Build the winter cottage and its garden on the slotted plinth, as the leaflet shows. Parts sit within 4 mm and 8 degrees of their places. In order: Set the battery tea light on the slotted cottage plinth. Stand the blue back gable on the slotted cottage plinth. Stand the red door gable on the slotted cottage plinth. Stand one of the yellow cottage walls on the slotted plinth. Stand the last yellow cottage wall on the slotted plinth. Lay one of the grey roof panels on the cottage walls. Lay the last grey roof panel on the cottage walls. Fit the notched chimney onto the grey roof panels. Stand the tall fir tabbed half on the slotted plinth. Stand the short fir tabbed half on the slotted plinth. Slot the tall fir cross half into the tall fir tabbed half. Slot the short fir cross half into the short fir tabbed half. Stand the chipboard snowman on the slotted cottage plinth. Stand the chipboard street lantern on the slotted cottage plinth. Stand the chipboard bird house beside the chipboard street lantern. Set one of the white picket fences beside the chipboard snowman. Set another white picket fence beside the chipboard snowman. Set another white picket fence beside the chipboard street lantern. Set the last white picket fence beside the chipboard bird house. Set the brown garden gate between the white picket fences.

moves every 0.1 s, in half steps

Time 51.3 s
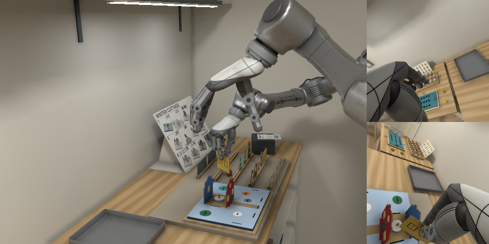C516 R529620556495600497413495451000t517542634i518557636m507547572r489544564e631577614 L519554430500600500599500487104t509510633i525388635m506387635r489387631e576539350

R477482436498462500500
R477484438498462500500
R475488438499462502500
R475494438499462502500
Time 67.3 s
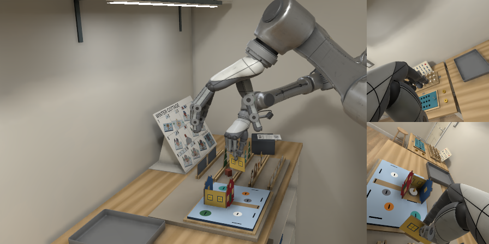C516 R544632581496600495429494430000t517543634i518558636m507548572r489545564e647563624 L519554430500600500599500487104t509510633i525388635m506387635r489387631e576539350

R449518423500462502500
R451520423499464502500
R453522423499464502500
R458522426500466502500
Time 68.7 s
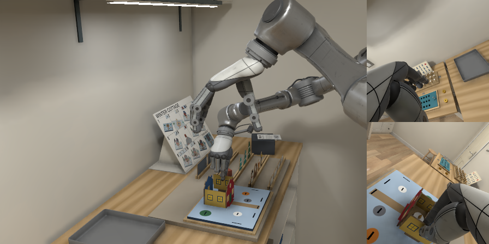C516 R529640557497600494457493410000t517543634i518558636m507548572r489545564e621575610 L519554430500600500599500487104t509510633i525388635m506387635r489387631e576539350

hold
hold
hold
R499500494
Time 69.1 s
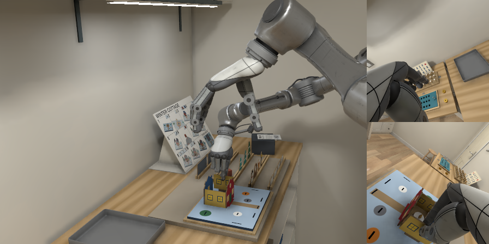C516 R529640557497600494457493410000t517543634i518558636m507548572r489545564e621575610 L519554430500600500599500487104t509510633i525388635m506387635r489387631e576539350

R498504490498500500500
R497506488497500503500
R497504488
R501502494498500500500
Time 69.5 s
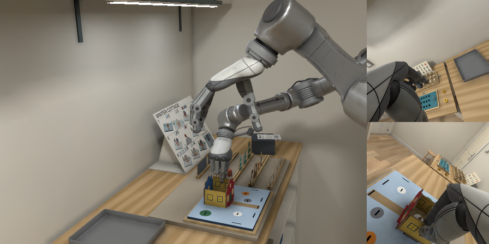C516 R528642555496600492457491410000t517543634i518558636m507548572r489545564e621577609 L519554430500600500599500487104t509510633i525388635m506387635r489387631e576539350

R501498498
hold
hold
R502500500
hold
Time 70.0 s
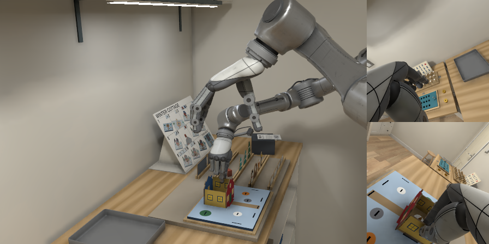C516 R528642555496600492457491410000t517543634i518558636m507548572r489545564e620577609 L519554430500600500599500487104t509510633i525388635m506387635r489387631e576539350

R504502499
R504504499
R502506500
R502506500
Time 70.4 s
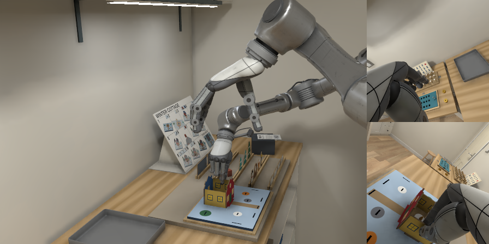C516 R528643555496600492457491410000t517543634i518558636m507548572r489545564e620578608 L519554430500600500599500487104t509510633i525388635m506387635r489387631e576539350

hold
hold
hold
R502502500
R502506500t501504499i500496498r500500501
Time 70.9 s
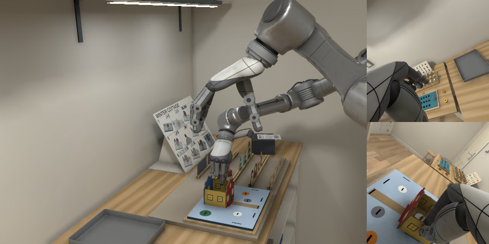C516 R528644555496600492457491410000t517543634i518558636m507548572r489545564e621578608 L519554430500600500599500487104t509510633i525388635m506387635r489387631e576539350

R502504500t501503499i500496499m500499501
Rt501502499i500497499
Rt500501500i500499500m500501500
Rt500500501i501500500m500501499r500500499
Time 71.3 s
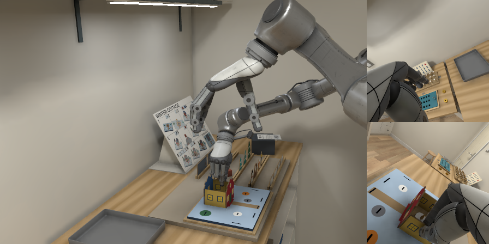C516 R528645555496600492457491410000t517542634i518558636m507547572r489545564e620578608 L519554430500600500599500487104t509510633i525388635m506387635r489387631e576539350

Rt500499500i500501500
hold
Rt500499499i500501499
Rt500497500i500503500
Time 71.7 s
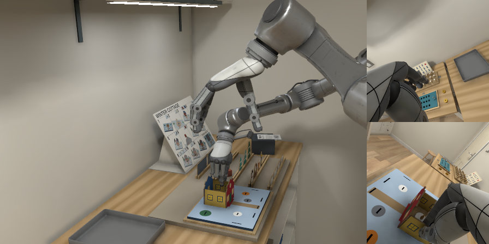C516 R528645555496600492457491410000t517541634i518559636m507548572r489545563e620578608 L519554430500600500599500487104t509510633i525388635m506387635r489387631e576539350

Rt499495500i499506500m500500502r500499502
Rr500499505
Rm500500502r500499506
Rm500500502r500500505
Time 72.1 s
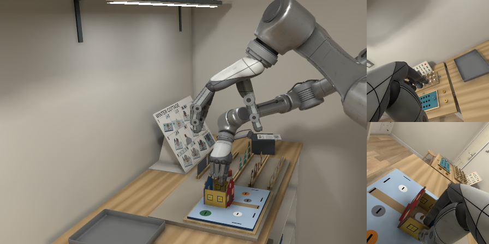C516 R528645555496600492457491410004t516536634i517565635m507548574r489544568e620578608 L519554430500600500599500487104t509510633i525388635m506387635r489387631e576539350

Rm500500502
Rm500500502
Rm500500502r500500501
Rm500500502
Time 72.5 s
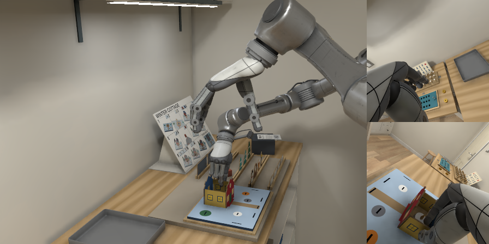C516 R528645555496600492457491410005t516536634i517565636m507548576r489544571e620578608 L519554430500600500599500487104t509510633i525388635m506387635r489387631e576539350

Rm499500502
Rm499500502
hold
Rm500499501
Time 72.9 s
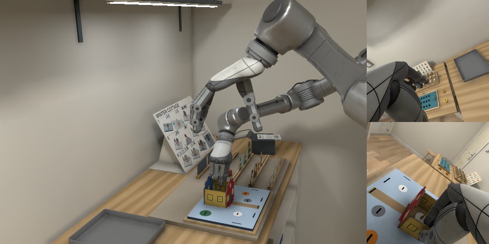C516 R528645555496600492457491410005t516536634i517565636m506548579r489544571e620578608 L519554430500600500599500487104t509510633i525388635m506387635r489387631e576539350

Rm500499501
R502490501m500499501
R503472503500502500500
R502456508500508500500
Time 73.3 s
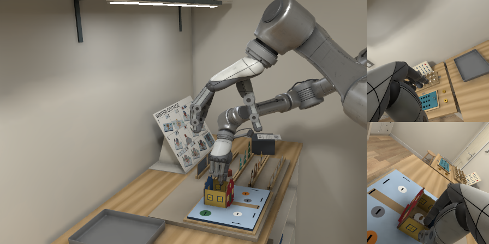C516 R529642555496600492457491410004t516536634i517565636m506547580r489544571e621577609 L519554430500600500599500487104t509510633i525388635m506387635r489387631e576539350

R499454521501522498500
R496462534501534498500
R492474545500538498500
R489486550500538498500
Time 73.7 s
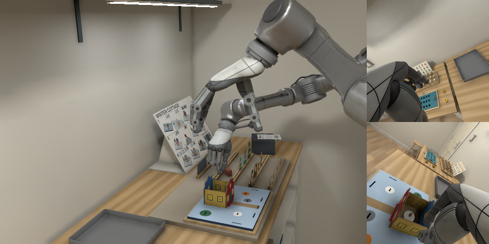C516 R527634562496600493439492421004t516536634i517565636m506547580r489544571e625574613 L519554430500600500599500487104t509510633i525388635m506387635r489387631e576539350

R488494554502538500500
R486498553502540500500
R487502552501540498500
R486502553502538500500
